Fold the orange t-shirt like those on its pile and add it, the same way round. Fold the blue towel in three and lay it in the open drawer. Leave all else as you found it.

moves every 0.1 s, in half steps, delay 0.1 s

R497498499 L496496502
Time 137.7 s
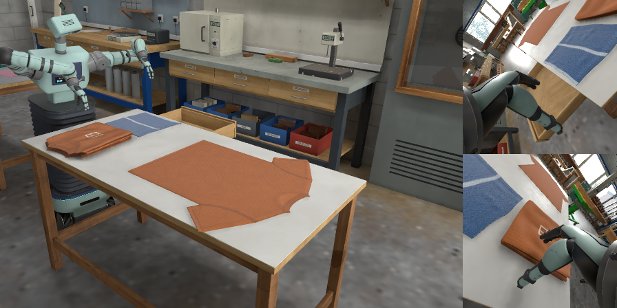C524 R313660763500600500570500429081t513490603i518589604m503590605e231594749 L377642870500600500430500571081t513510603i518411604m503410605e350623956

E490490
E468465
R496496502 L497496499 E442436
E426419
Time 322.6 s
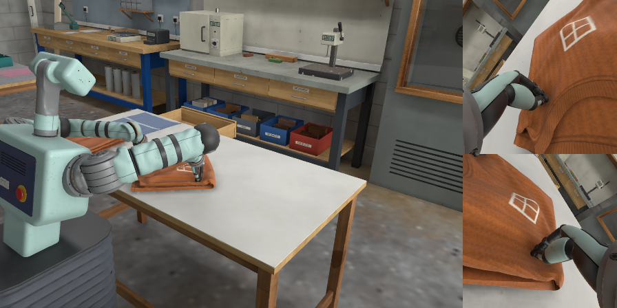C524 R478687615500600500525500597000t512542602i518538604m506542604e489608529 L426688649500600501433501426000t511457601i518462603m504457604e335643636

R511500516500476500500 L485500467498478501500
R510500518500476500500 L486502466498478501500
R508500519500478500500 L487502467500478500500
R506500520500478500500 L487500467500478500500
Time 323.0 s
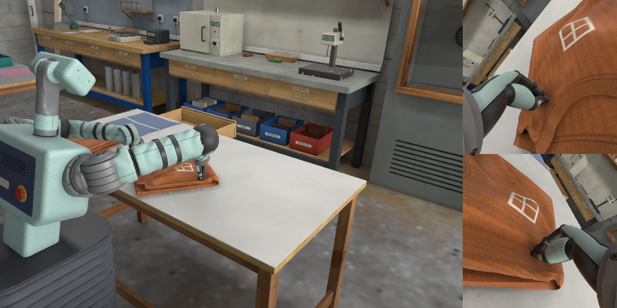C524 R480687618500600500508500600000t512542602i518538604m506542604e488610530 L422688642500600500446500416000t511457601i518462603m504457604e336644636

R505500518503478501500 L489500466498478501500
R504502517503480501500 L492502467498478501500
R501500516500480500500 L492502467500478500500
R500500517500480500500 L492500467500480500500
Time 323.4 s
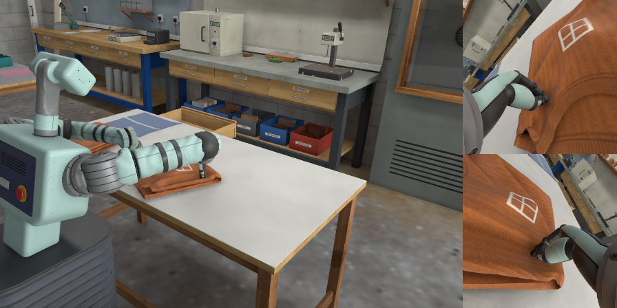C524 R482687623500600500492500600000t512542602i518538604m506542604e488616532 L420688635500600500461500408000t511457601i518462603m504457604e339644635

R500500517500480500500 L494500470498480501500
R499500516500482500500 L495502472498482501500
R499502516500484500500 L495502472499482503500
R496500515502484499500 L495500472498484501500
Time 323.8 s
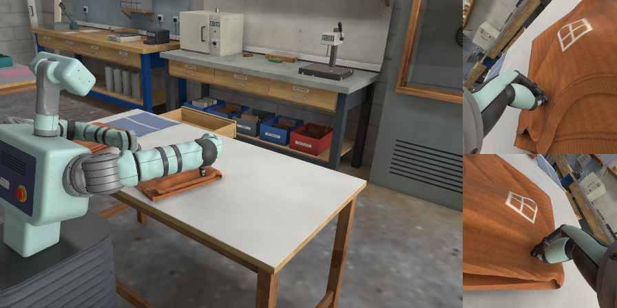C524 R482687627500600500477500597000t512542602i518538604m506542604e487622534 L419688629500600500475500403000t511457601i518462603m504457604e343644634

R496500512502484499500 L496502473500484500500
R496500512500486500500 L499502477500484500500
R496502512500486500500 L500500478500486500500
R495500511500488500500 L498500480500488500500
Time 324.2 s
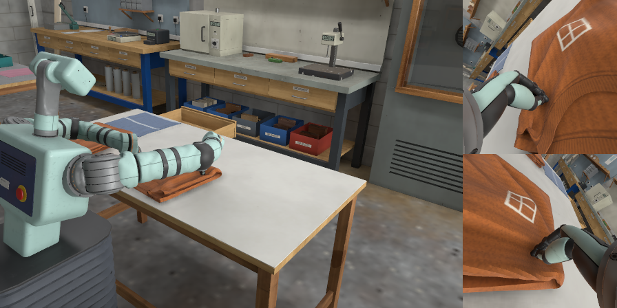C524 R481687630500600500466500594000t512542602i518538604m506542604e484627538 L419688624500600500486500401000t511457601i518462603m504457604e349642634

R494500509500490500500 L498500482498490501500
L499502488498494501500
R497500499500498500500
L498500497
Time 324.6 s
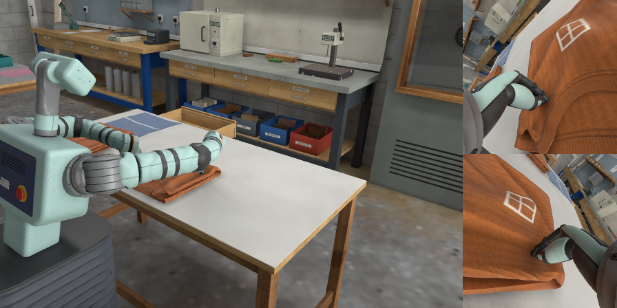C524 R481688632500600500459500591000t512542602i518538604m506542604e482629541 L419688621500600500493500400000t511457601i518462603m504457604e352640633

hold
hold
B499500500
B498500500
B497500500
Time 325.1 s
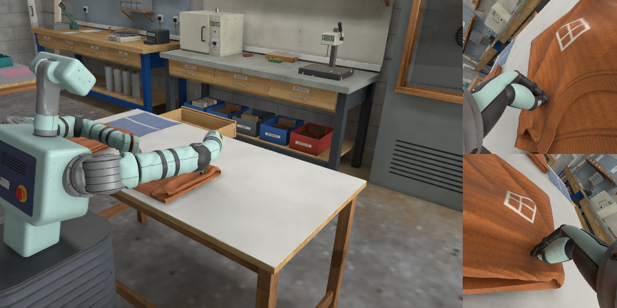C524 R481688632500600500459500591000t512542602i518538604m506542604e482629541 L419688621500600500494500400000t511457601i518462603m504457604e352639633

B495500500
B494500500
B493500500
B492500500
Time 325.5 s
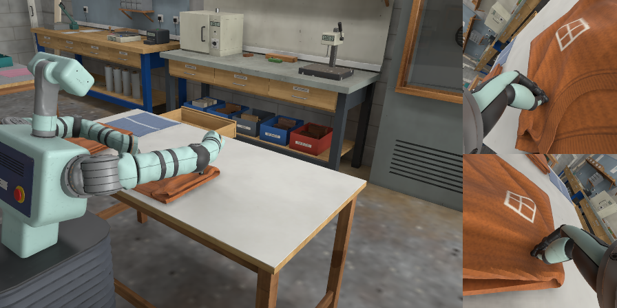C524 R480687631500600500459500591000t512542602i518538604m506543604e480629539 L418688619500600500494500400000t511457601i518462603m504457604e351639632

B491500500
B491500500
B490500500
B490500500
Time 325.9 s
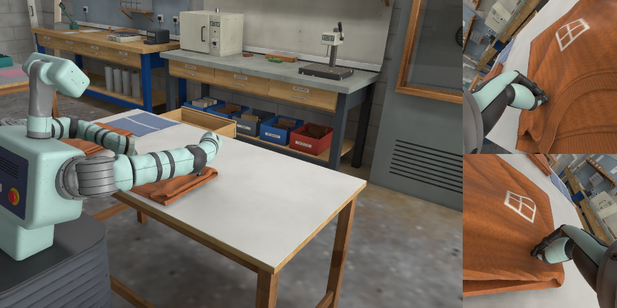C524 R477687628500600500459500591000t512542602i518538604m506543604e478629536 L416688616500600500494500400000t511457601i518462603m504457604e349639629

B490500500
B490500500
B490500500
B490500500
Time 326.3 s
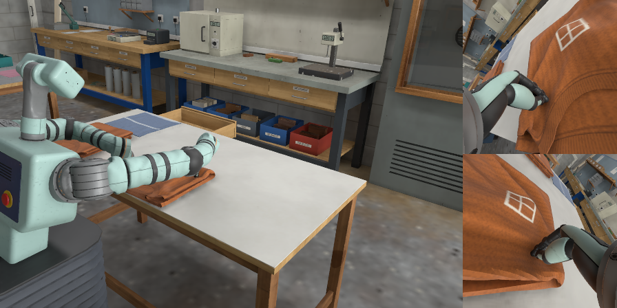C524 R475687624500600500459500591000t512542602i518538604m506543604e476629533 L413688613500600500494500400000t511457601i518462603m504457604e346639625

B491500500
B492500500
B493500500
B494500500
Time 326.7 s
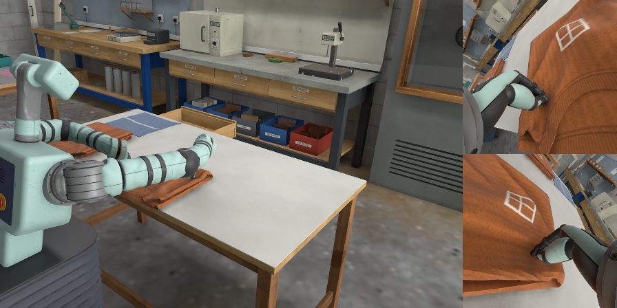C524 R472687621500600500459500591000t512542602i518538604m506543604e473629530 L411688610500600500494500400000t511457601i518462603m504457604e344639622

B495500500
B496500500
hold
hold
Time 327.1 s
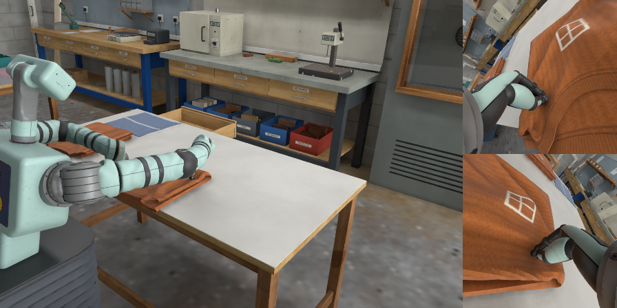C524 R471687619500600500459500591000t512542602i518538604m506543604e472629528 L409688608500600500494500400000t511457601i518462603m504457604e343639620

B499500500
B497500500
B495500500
B493500500
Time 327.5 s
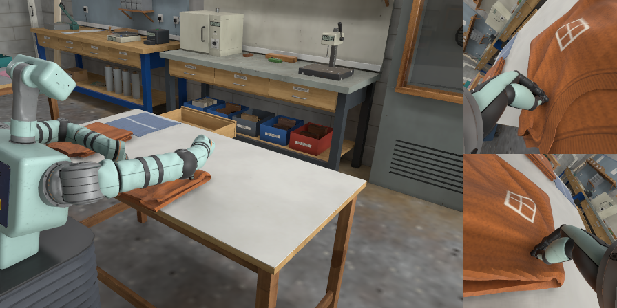C524 R471688619500600500459500591000t512542602i518538604m506543604e471629527 L409688607500600500494500400000t511457601i518462603m504457604e342639619

B492500500
B491500501
B490500501
B490500500
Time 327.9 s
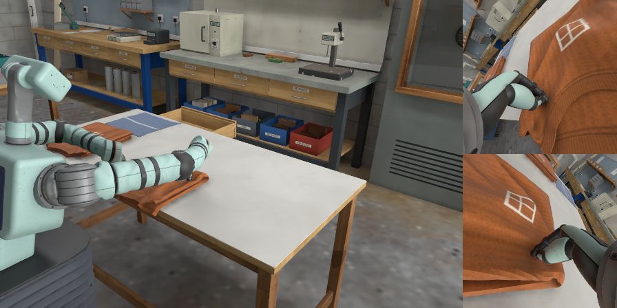C524 R468688616500600500459500591000t512542602i518538604m506543604e469629525 L407688605500600500494500400000t511457601i518462603m504457604e340639617

B491500500
B492500500
B494500500
B495500500
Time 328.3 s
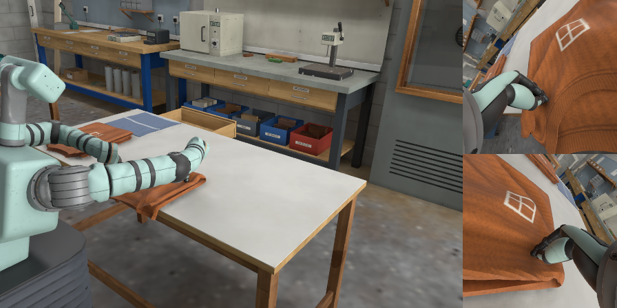C524 R466687612500600500459500591000t512542602i518538604m506543604e467629521 L404688601500600500494500400000t511457601i518462603m504457604e337639613

hold
B499500500
hold
hold
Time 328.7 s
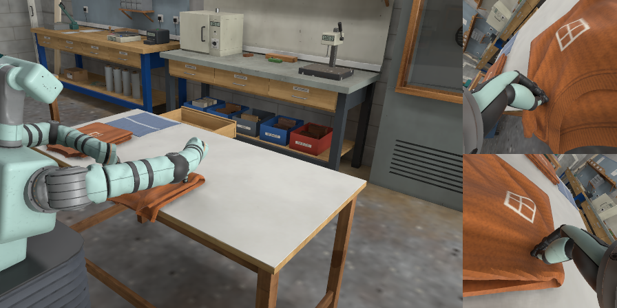C524 R465687611500600500459500591000t512542602i518538604m506543604e466629520 L403688600500600500494500400000t511457601i518462603m504457604e337639612

R498496497 L499496498
hold
hold
hold
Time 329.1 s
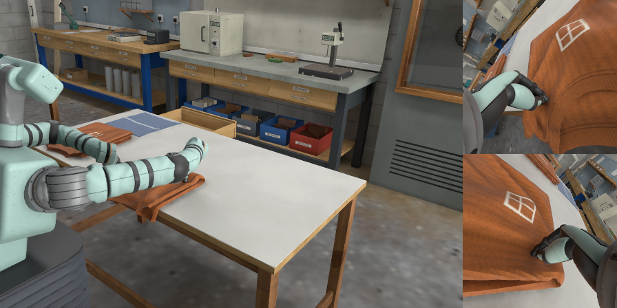C524 R465687611500600500459500591000t512542602i518538604m506543604e466629520 L403688600500600500494500400000t511457601i518462603m504457604e337639612

R498484497 L499486498
R499470498 L499470498e503468505
R499452498 L498452497e507436507
R498440497 L498440497e507422507
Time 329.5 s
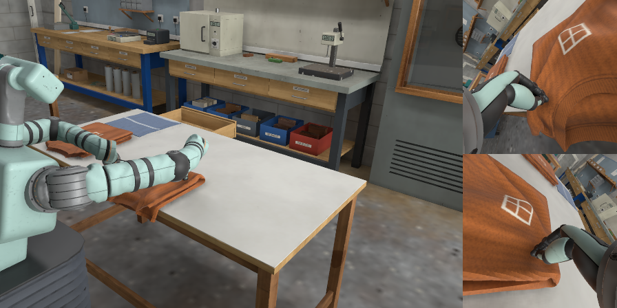C524 R465683612500600500459500591000t512542602i518538604m506543604e467627520 L403684600500600500494500400000t511457601i518462603m504457605e337635613

R495444496 L498442497e505438504
R498454497t506528481i497481488 L497454499t506473482
R498468497502502499500t504520488i498487492m499492496 L500468500t505481489i499511494m500508496
R497480495503504501500t501504497i500499499m498499499 L498480501502502499500t502498498i501500500m499501499
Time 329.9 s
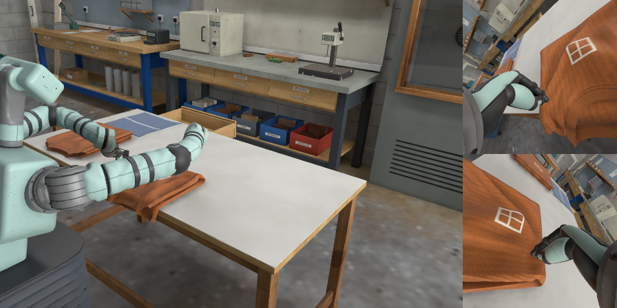C524 R465673611500600500459500591000t512542602i518538604m506543604e468621519 L403673600500600500494500400000t511457601i518462603m504457605e338621614

R496484491504506499500t500487501i502511502m497508501 L498486501506504498500t500514502i502489503m499493501
R493486486506508498500t499489502i502508503m497505502 L498486501506504498500t500511502i502492503m499496501
R492486481509512499500t499485502i502512502m498509502 L497486502508506497500t500516502i502489502m500491501
R491488480510514500500t500492501i500505501m499504501 L495486503509508496500t500508501i500495501m500496500
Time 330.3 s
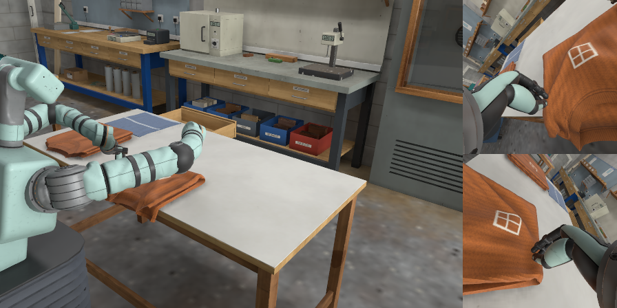C524 R464670610501600504464496593002t511533603i520547607m503549606e470618515 L403670601501600504491504400001t511466603i519453606m503452606e337619614

R490488478512516499500t501491500i500509500m500507500 L496488505511508495500t501509501i500492500m500493500
R489488476513518498500t501498500i499502499m501501499 L496488505514510495500t501503501i499497500m500498500
R488488472515520497500t501494500i499506499m501505499e511462466 L495488506514512495500t501506500i499494499m500494500
R487490470516522499500t501498500i499502499m500502499e506456469 L496490508515512494500t501502500i499498500m501498500
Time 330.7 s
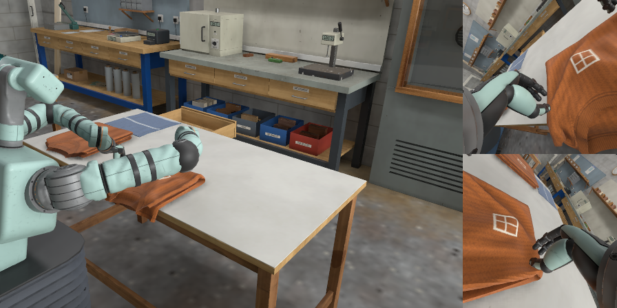C524 R463668605503599514477488596016t511525603i520554606m503554606e475612507 L403668603505599513484513402016t511475604i519446606m503446606e335619615

R484490470516522499500t501494501i499506500m500506500e506466469 L496492508515512494500t501505500i499494499m501494499
R482492466516522499500t501497501i499502500m500502500e510490469 L496492508517512493500t501502501i499498500m501498500
R482494466518524498500t501494501i499505500m501505500 L496492508517514493500t501506501i499495500m500494500
R483494468520526498500t500498501i499502500m501502500 L496490508517514493500t500503500i500498500m500498500
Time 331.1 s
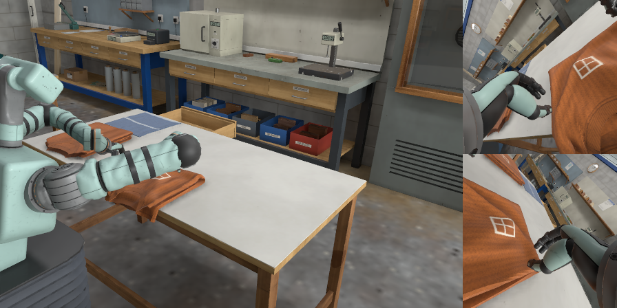C524 R460666599508596525493475597026t512520604i518558606m503558605e477605499 L402666605511596524475526407025t512479604i518442605m504442605e332622616

R485492467520526498500t500495500i500506499m500505500 L494492509517514493500t500506500i500494500m500495500
R486492466520526498500t500499500i500501500m500501500 L494492509519514492500t500501500i500499500m500499500
R485492467520526498500t500494500i500506500m500506500 L494494509519514492500t500506500i500494500m500494500
R484494470519528496500t500498500i500501500m500502500 L494494509518514495500t500502500i500498500m500498500
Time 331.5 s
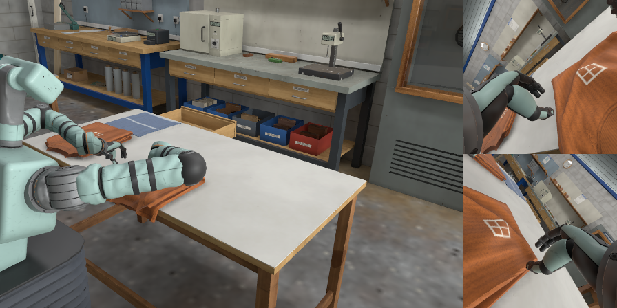C524 R457665592515591538511460591033t512517605i518563606m503562605e481614490 L402665608520592535467540414033t512484605i518438606m504438605e327625617

R484496470519526496500t500493500i500506500m500506500 L494496509517514493500t500506500i500494500m500494500
R485496471518524498500t500499500i500501500m500501500 L496494508517514493500t500502500i500499500m500499500
R485496471518524498500t500494500i500506500m500506500e499528506 L496494508517512493500t500506500i500494500m500494500
R486496473517524496500t500498500i500501500m500501500 L496496508514512493500t500502500i500498500m500499500
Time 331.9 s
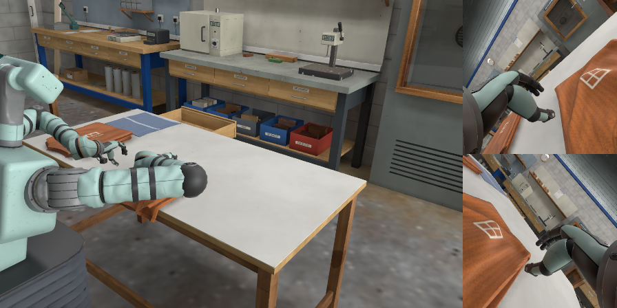C524 R454664586525585547527448581042t512512605i518567606m504567605e482622488 L401664611528585544461552424042t512488605i518433606m503433605e321626617

R487498475515522497500t500493500i500506500m500506500 L494496509513510494500t500506500i500494500m500494500
R489498476513520498500t500498500i500502500m500501500 L496496508514510495500t500502500i500498500m500498500
R490496478513518498500t500494500i500507500m500507500 L496496505512510497500t500506500i500494500m500493500
R489496481511516498500t500497500i500503500m500503500 L497496502509508496500t500503500i500498500m500498500
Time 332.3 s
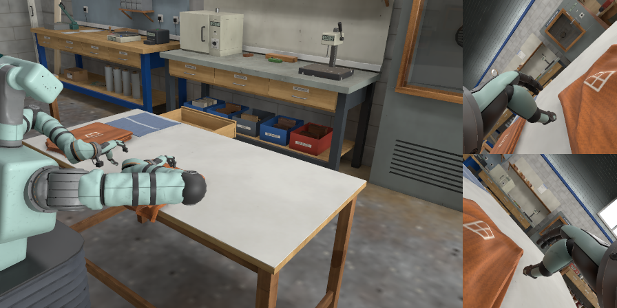C524 R452663580533579552539438569051t512507605i518571606m504571606e481629489 L401663613535579551457561434052t512493605i518428606m503428605e317626618

R491498484508514497500t500493500i500506500m500507500 L497496502509506496500t501507500i500494500m500494500
R492498488508510497500t500496500i500503500m500503500 L498496504507506495500t501503500i500497500m500498500
R496498491506506498500t500494500i500506500m500506500 L498498504503504498500t500506500i500494500m500494500
R495498493503504501500 L498498501503502498500t500504500
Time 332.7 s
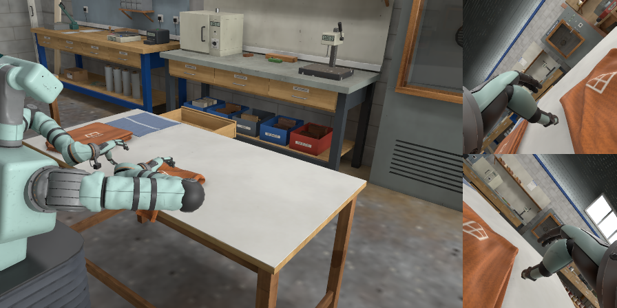C524 R451663577539575554544434561063t512501605i518577606m503577606e480635491 L401663614539575553456566439062t513498605i518423606m503424605e314625618

hold
R499498498
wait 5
L500496500
hold
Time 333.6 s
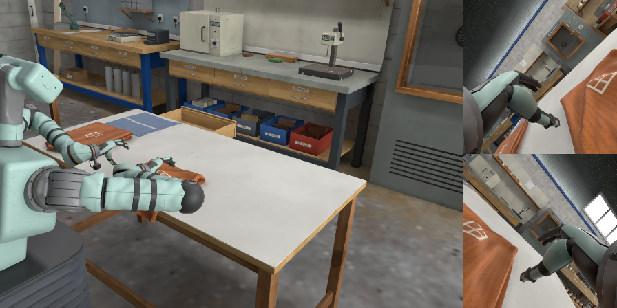C524 R451663577539575554544433560070t512498605i518581606m503581606e480637491 L401663614540574554456567440070t513502605i518420606m503420605e314626618

hold
hold
B495500500
B483502500
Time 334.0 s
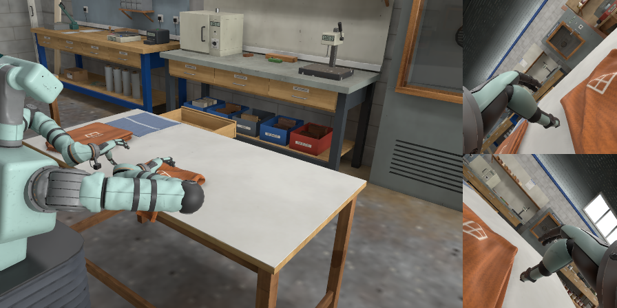C524 R451663577539575554545434560070t512498605i518581606m503581606e480637491 L401663615540574554456567440070t513502605i518420606m503420605e314625618

B469503500
B460504500
B460504500
B469503500
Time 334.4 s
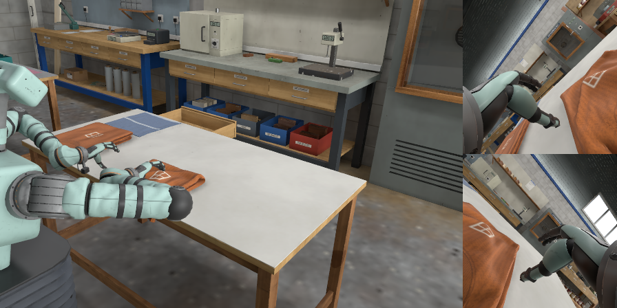C524 R441662566540574554544433560070t512498605i518581606m503581606e472637482 L391662603540574554456567441070t513502605i518420606m503420605e305625609

B485502500
hold
hold
hold
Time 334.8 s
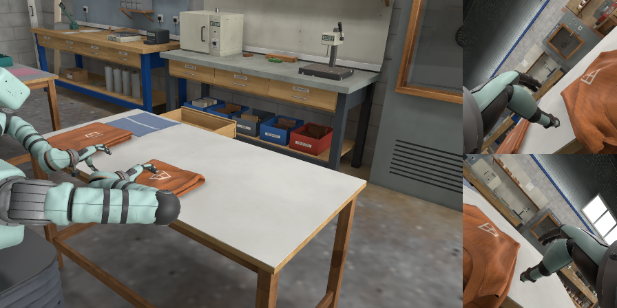C524 R437663562539575553545434560070t512498605i518581606m503581606e466637476 L387663600540574554456567440070t513502605i518420606m503420605e300625603

hold
hold
hold
hold
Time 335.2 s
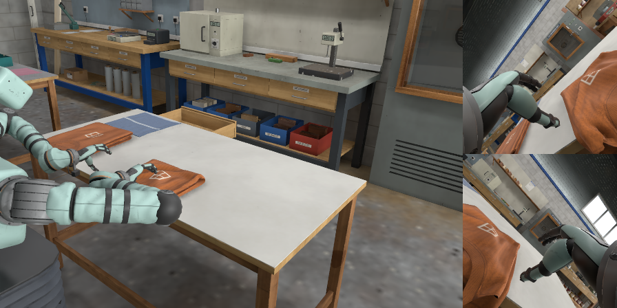C524 R437663562540574554544433560070t512498605i518581606m503581606e466637476 L387662599540574554456567441070t513502605i518420606m503420605e300625603

hold
L499498498
Rt501498500i500502500m500502500 Lt500502500i500498500m500498500
R494498495503500498500 L495498493503500498500
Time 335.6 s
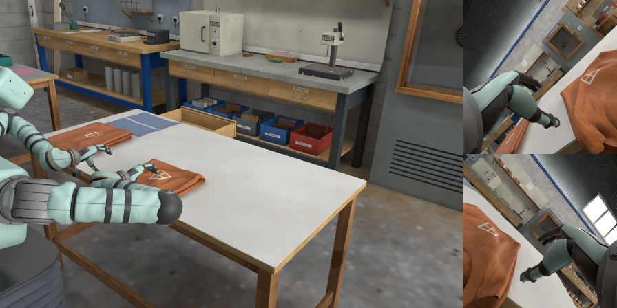C524 R437663562539575554544434560071t512498605i518581606m503581606e466637476 L387663600540574554456567440070t513502605i518420606m503420605e300625603

R492504491507500495500t500497500i500503500m500503500 L495504489505500497500t500503500i500497500m500497500
R488512489510500493500 L494512485510500493500
R482516488512500489500t500497500i500503500m500503500 L494516477515500490500t500503500i500498500m500497500
R477522484517500486500 L491520472517500486500i500498500m500497500
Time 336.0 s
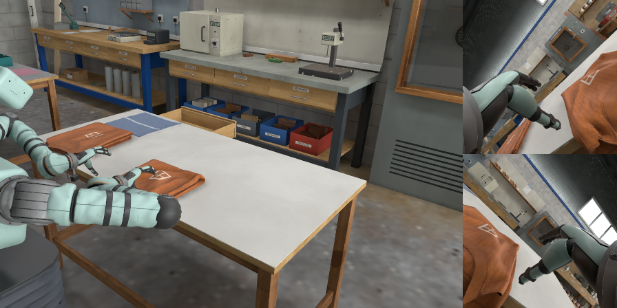C524 R435665561542570558542428556077t512494605i518585606m503584606e466640476 L387665597543569558459572444076t513505605i518416606m503417605e301629603

R475526481520500484500t500497499i500502499m500504499 L488524469519500485500t500502500i500498500m500497500
R476528483520500484500i500502499e485542503 L488528469520500484500t500502499i500498499m500497500
R477528484521500485500i500503499m500502500e483538504 L491530472520500484500t500502499i500497499m500497500e504568481
R481528486520500486500t500497499i500505498m500502500e483538504 L493530476520500486500t500503499i500497499m500497500e498568480
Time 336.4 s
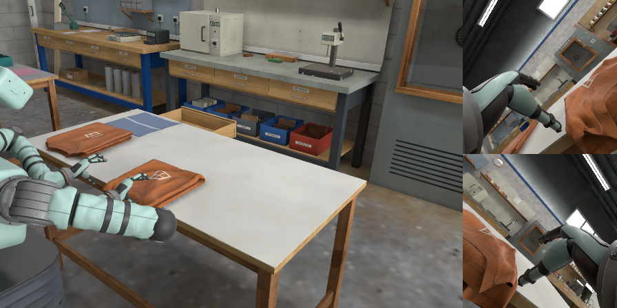C524 R431671557550555567533417544081t513492604i518584606m503588605e462650476 L385671591550555567467583456081t513508604i518414605m503413605e302642600

R485530489517500486500e483536504 L494528480520500486500e497560478
R488530494515500487500 L497530488517500486500e495552479
R492530496515500487500m500501500 L499532491514500488500e494546477
R495536496516500489500 L499536491515500490500e496546476
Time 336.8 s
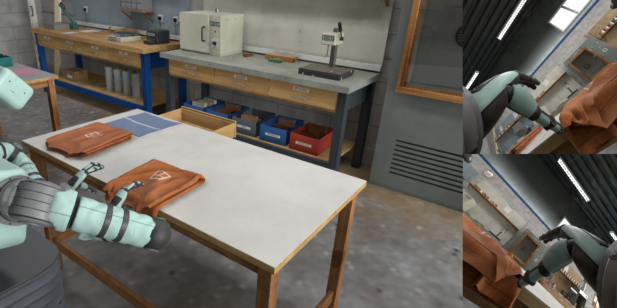C524 R428677556554540573524409533081t512489603i518585605m503589605e459658477 L384677588554540574476592468081t513510603i518411604m503411606e302656595

R493538497515500490500 L500538493516500489500e497544475
R493540497514500488500 L498540494514500488500e500540476
R496540498514500488500e474540491 L498540494514500488500e499538474
R496536498512500492500e473544482 L501536494513502491500e496538473
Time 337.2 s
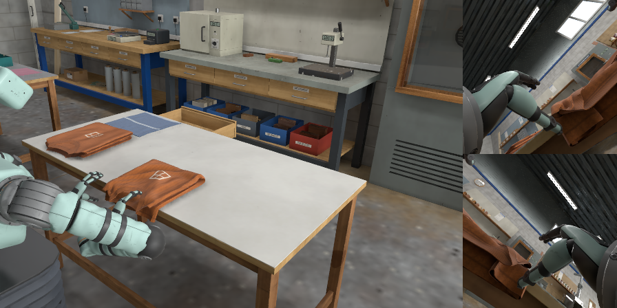C524 R427686556558526577516404521081t512489603i518585605m503590605e454665477 L384686587557527578485596478081t513511603i518411604m503411605e301666590

R495530496510500493500e475538485 L501530494510502493500
R496522498508498494500e481524494 L498522497508500494500
R497516499505498497500 L499516498505500497500
R499508503 L501508502e496512491
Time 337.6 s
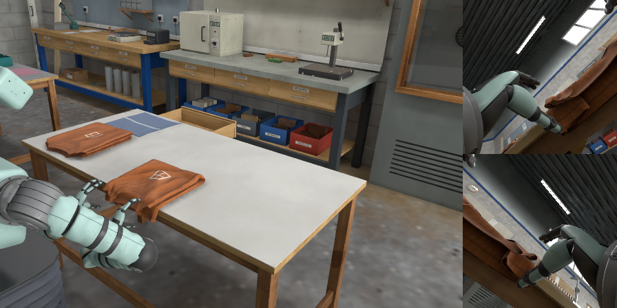C524 R426692556558518579511402514081t513489603i518586605m503590605e449673474 L384692586558518579489598486081t513511603i518411604m503411605e301673585

R503502508 L503502505e494510492
R508500512 L508500512
R513500515 L514498517
R515500519 L517498522
